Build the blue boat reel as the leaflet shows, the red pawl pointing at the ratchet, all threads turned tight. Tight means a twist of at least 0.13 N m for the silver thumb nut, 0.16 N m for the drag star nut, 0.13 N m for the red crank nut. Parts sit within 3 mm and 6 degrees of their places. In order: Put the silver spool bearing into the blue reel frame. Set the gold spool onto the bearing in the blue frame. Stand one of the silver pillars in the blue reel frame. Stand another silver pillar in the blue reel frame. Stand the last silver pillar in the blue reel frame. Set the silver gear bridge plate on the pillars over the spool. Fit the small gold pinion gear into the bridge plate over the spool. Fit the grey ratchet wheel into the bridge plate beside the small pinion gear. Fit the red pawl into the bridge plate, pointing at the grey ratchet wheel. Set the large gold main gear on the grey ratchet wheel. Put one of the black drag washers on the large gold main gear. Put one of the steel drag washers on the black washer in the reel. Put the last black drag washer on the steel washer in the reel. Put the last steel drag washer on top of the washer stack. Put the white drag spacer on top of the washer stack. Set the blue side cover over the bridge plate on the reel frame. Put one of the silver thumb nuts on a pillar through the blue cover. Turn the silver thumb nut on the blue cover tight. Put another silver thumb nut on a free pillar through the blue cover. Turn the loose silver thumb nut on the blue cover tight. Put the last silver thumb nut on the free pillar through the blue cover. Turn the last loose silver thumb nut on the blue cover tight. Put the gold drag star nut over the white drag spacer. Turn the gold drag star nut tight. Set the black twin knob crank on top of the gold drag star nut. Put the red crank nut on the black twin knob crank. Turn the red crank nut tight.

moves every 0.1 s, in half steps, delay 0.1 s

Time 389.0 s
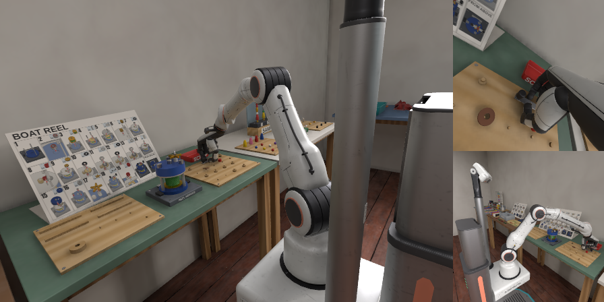C517 R471607547497600502431496572001t524549655i526582657m510561594r486558584l470558575e534511434

R499468498
R500448494m500502498r499502498l500501498
R498436486
R491422469500498500500
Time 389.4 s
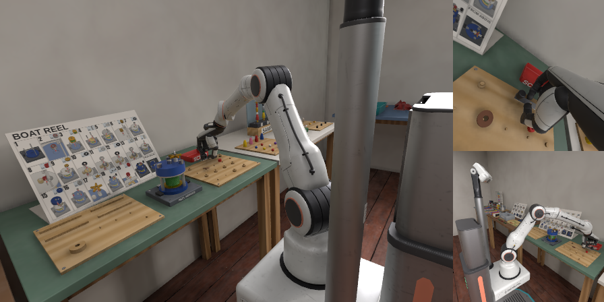C517 R470599547497600502431496572002t524549655i526582657m510563590r486559580l469559573e535508431

R483414451m500501499r500502499
R480418435500498500500
R477426425500496500500
R473436418
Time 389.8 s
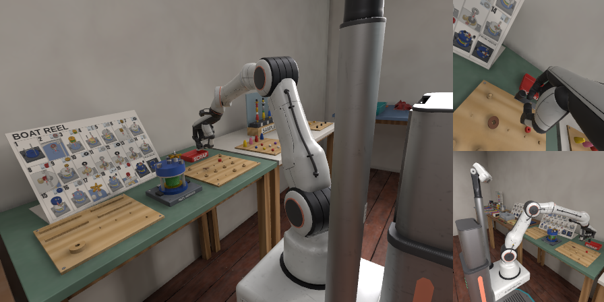C517 R467582536496600503430495571003t524549655i526582657m509564589r486561579l469560572e537502419

R472444414498496499500
R470450409498496499500
R472454406498496499500
R472460406498496499500
